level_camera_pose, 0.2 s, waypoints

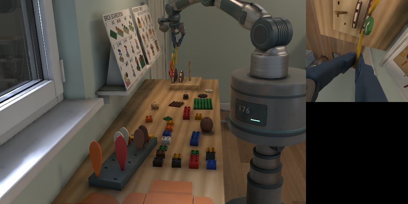R 133 330 2115, 7 94 33, -98 0 21, 5. Base. Camera 569, -1 31 95, 100 4 0
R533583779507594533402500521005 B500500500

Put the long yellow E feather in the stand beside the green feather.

R532585778507594533402500521000
